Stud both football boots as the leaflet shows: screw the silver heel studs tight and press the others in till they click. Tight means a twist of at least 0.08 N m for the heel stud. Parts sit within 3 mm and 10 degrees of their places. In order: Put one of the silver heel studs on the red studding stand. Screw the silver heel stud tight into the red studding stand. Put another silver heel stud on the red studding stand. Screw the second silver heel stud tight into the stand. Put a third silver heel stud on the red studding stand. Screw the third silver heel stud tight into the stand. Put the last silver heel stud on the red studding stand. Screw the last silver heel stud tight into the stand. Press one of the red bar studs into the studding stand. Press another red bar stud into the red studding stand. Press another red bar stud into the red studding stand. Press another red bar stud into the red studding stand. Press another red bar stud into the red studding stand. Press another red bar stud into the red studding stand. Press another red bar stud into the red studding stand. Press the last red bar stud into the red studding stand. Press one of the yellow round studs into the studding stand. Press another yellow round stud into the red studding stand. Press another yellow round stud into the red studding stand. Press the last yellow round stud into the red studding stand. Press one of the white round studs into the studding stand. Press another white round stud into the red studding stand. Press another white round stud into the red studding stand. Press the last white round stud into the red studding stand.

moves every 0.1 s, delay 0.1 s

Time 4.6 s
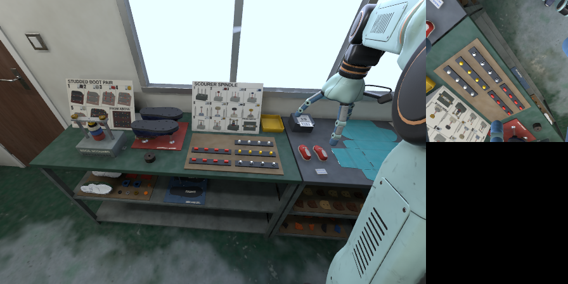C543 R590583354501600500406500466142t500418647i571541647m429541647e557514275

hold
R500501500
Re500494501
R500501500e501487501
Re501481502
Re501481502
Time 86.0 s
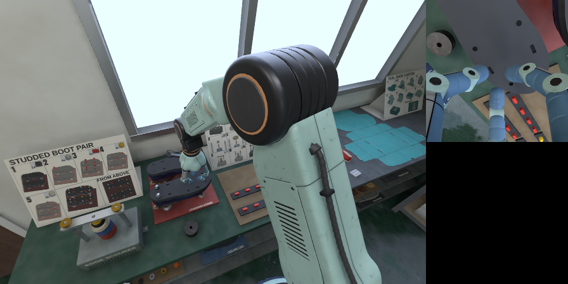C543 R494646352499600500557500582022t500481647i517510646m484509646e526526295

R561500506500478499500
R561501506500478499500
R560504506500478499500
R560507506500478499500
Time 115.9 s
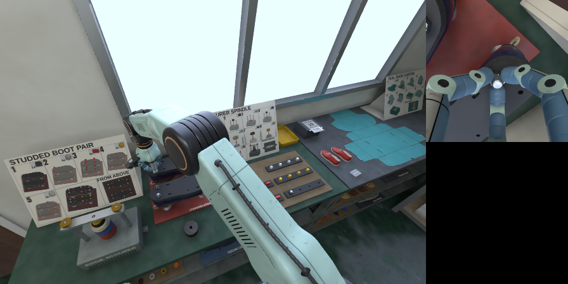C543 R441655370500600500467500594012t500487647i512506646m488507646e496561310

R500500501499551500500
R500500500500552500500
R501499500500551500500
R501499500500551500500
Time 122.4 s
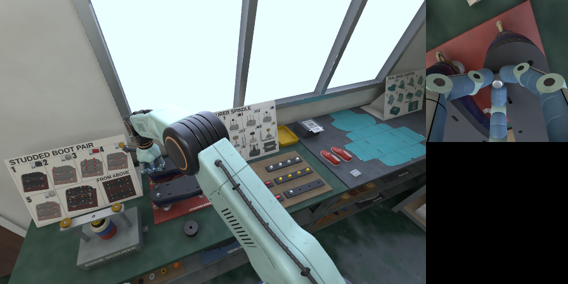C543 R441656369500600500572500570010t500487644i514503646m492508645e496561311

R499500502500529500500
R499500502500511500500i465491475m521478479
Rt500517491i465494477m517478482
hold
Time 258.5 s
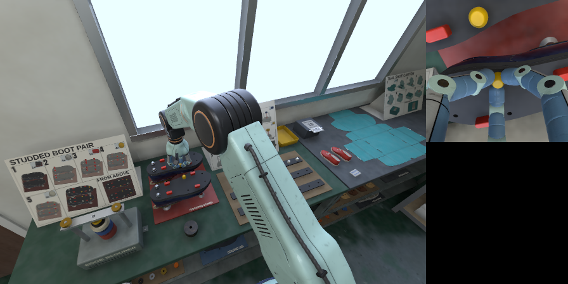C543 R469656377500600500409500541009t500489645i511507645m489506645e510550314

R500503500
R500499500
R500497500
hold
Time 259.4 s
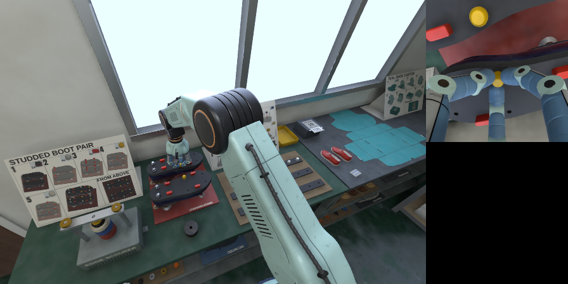C543 R469655376500600500409500541009t500489645i511507645m489506645e510550313

hold
hold
Rt500510495i487492492m513493492
Rt500501500i499500500m501500500
Rt500498500i502501500m498501500
Rt500496500i503502500m497502500
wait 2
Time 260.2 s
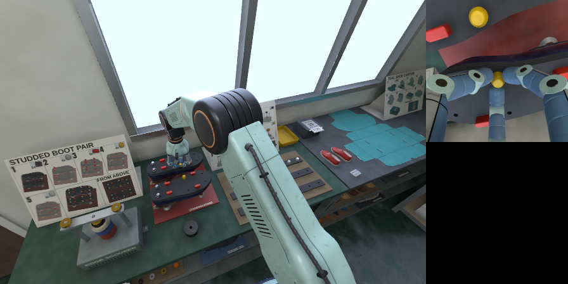C543 R469656376500600500409500541015t500485645i514509646m486508646e510550313

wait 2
R500500500m499500500
R500498500i501500500
R500497500t500499500
Rt500498500m499501500
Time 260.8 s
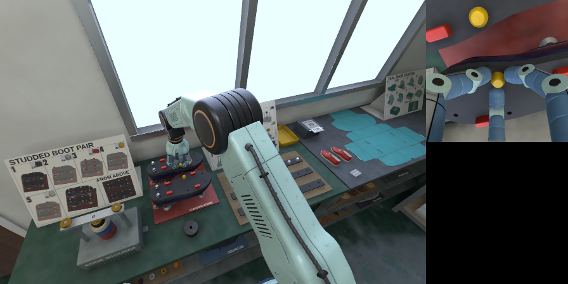C543 R469655376500600500409500541018t500484646i515509646m485508645e510550313

Rt500498501i501500501m499501501
Rt500498501m499501501
Rt500498501i501501501m499501501
Rt500504500i496498500m504498500
Rm504498500
Rt500505500i496497500m504498500
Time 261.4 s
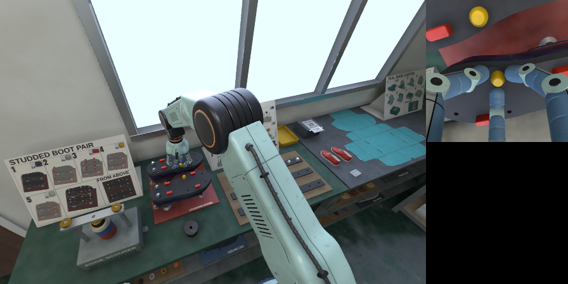C543 R469655376500600500409500541018t500483647i515509647m485509646e510550313

Rt500505500i496497500m504498500
Rt500505500i500500499m500499500
Rt500503498i494497497m505497497
Rt500510494i485491491m514492491
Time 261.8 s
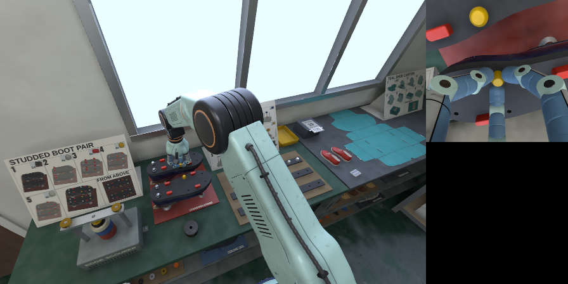C543 R469655376500600500409500541013t500488647i513508647m487508647e510550313

Rt500516490i477486485m523487485
Rt500517490i477486484m523487484
hold
Ri478488484m522488485
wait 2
R500504500t500518489i476487483m523488484
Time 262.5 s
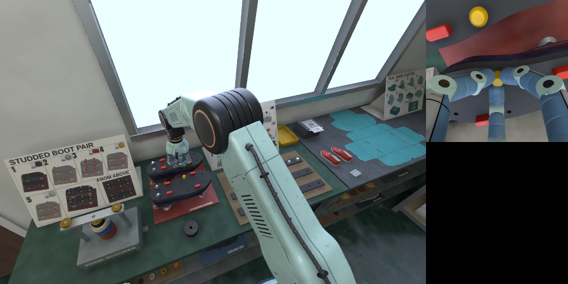C543 R469655376500600500409500541008t500489646i511506646m489506645e511550313

R500507500i476486482m524487483
R500510500
R500513500
R501513500
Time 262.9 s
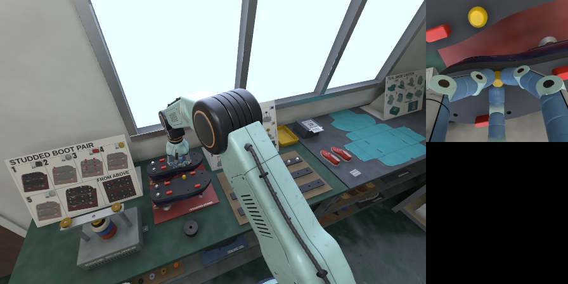C543 R469656377500600501409499541008t500489645i511506645m489506645e510550314

R501512500
R501507500
R500502500
R500499500
R501497500
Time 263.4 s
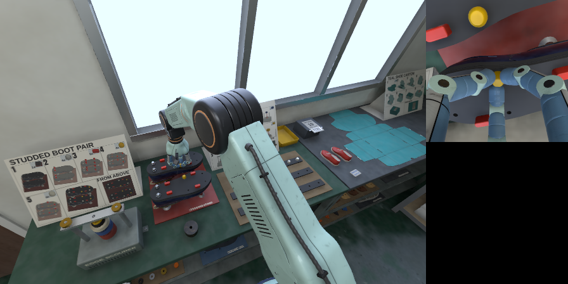C543 R469655376500600500409500541008t500489645i511506645m489506645e510550313

R501497500
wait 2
R500499500t500509495i487492492m513493492
R500500500t500499500i499500500m500499500
Rt500498500i502501500m498501500
R501498500t500496500i503502500m497502500
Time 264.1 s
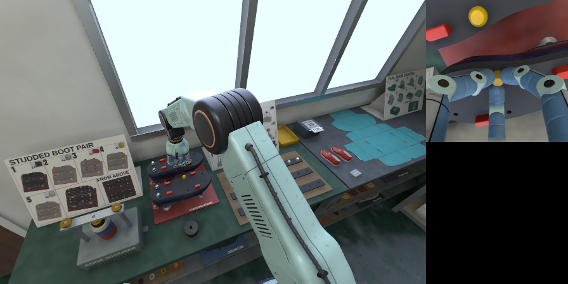C543 R469655376500600500409500541011t500488645i512507646m488506646e510550313

R503488500
R509478500500501500500t500498500
R528480501500502500500t500498500i502501500m498501500
R547488502500503500500t500497501m498501501
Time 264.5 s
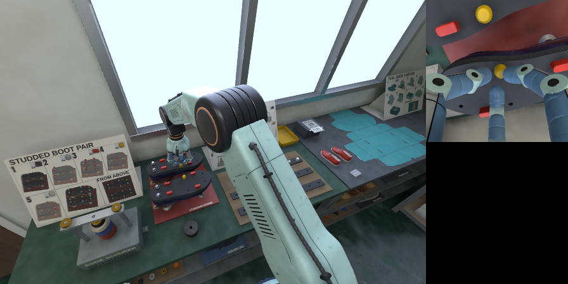C543 R473649376500600500409500542017t500485645i515508646m486508646e515544311

R559494503500503500500t500497501
R561498503500503500500i501501501m498501501
R560500503499504499500
R560501503499504499500t500499501
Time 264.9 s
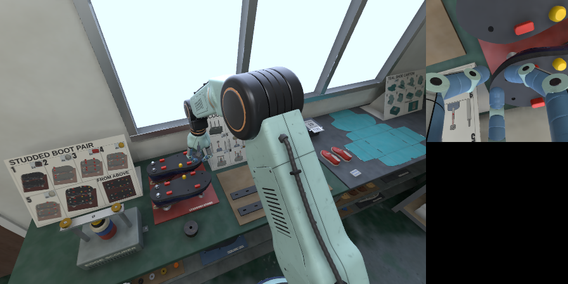C543 R498647377499600500412499547021t500482646i516509646m484509647e527537310

R561505503500503499500
R561509503500503499500t500499500
R559513503500504499500
R559516503500504500500
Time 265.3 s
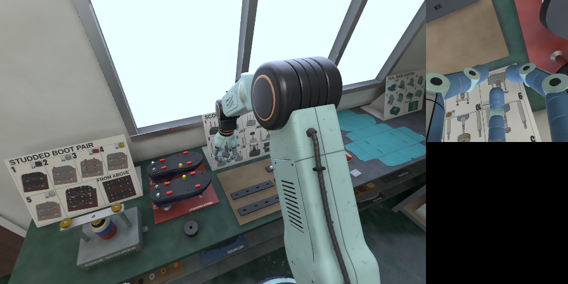C543 R525650378500600500414500551023t500481647i517510647m483509647e539535311

R557517503500503500500
R558517503500503499500
R558518502500504499500
R558518503500504499500
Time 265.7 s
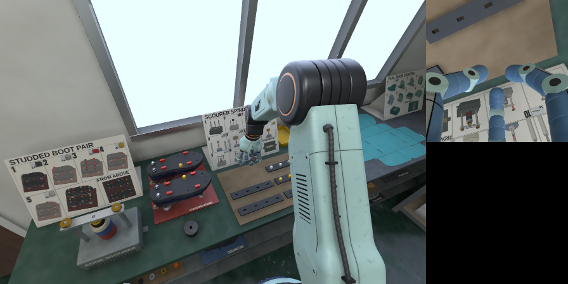C543 R550657379499600500417500556023t500480646i517510647m483509647e551538315

R558518503500503499500
R558517503501503499500
R558517503501503499500
R559518502500504499500
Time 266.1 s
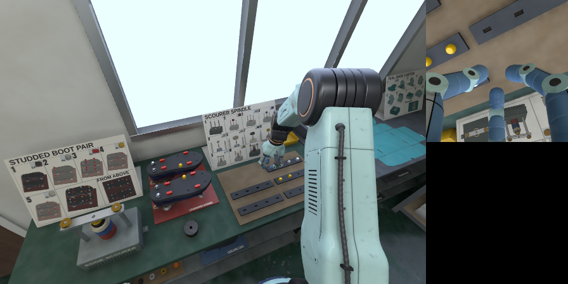C543 R576665380500600500420500560023t500480646i517510647m483509647e564544320

R556517503500504499500
R553518503500503499500
R536522502
R519524501501501500500
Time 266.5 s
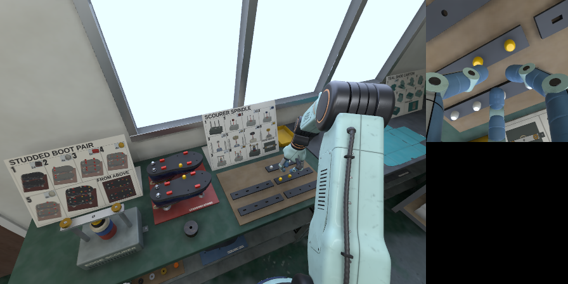C543 R600673381500600499423500564023t500480646i517510647m483509647e576553323

R506515501
R501505500
R499500500500500499500
hold
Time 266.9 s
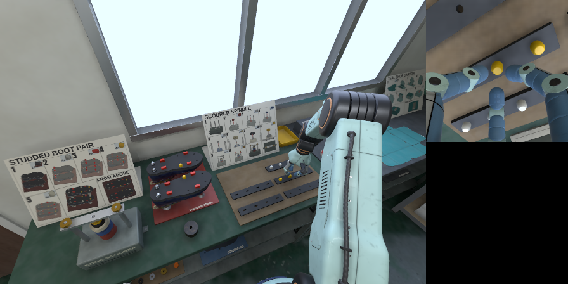C543 R603678382500600500423500564023t500480646i517510647m483509647e577555325

R500500500
R500502500
R500508500
R500515500
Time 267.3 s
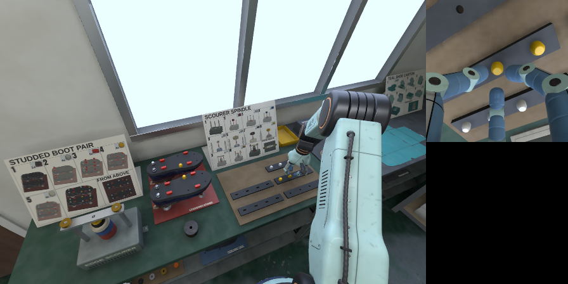C543 R602679382500600500423500564023t500480646i517510647m483509647e577556325

R500514500
R499510500
hold
R500501500
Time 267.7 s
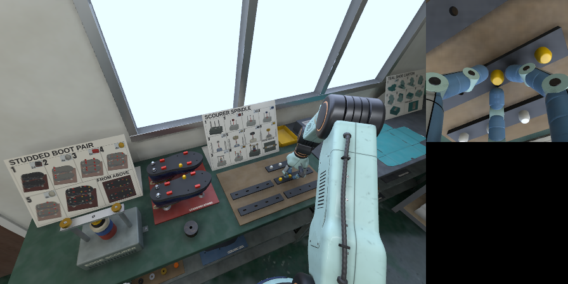C543 R602684381500600500423500564023t500480646i517510647m483509647e578559327

hold
hold
Rt500505500i495497500m505498500
hold
Ri495497500m505497500
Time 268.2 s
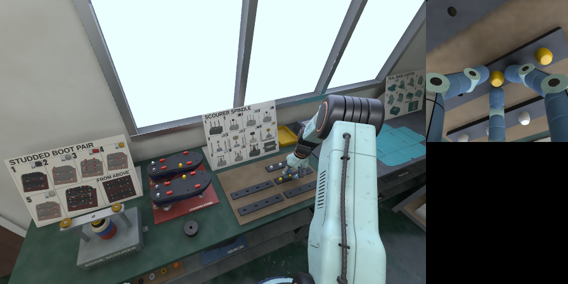C543 R602684382500600500423500564016t500484646i514508647m486508647e578559327

Rt500505500i495497499m505497499
Rt500501500i499499499m501499499
Rt500504498i494496497m506497497
Rt500508495i489493493m511494493
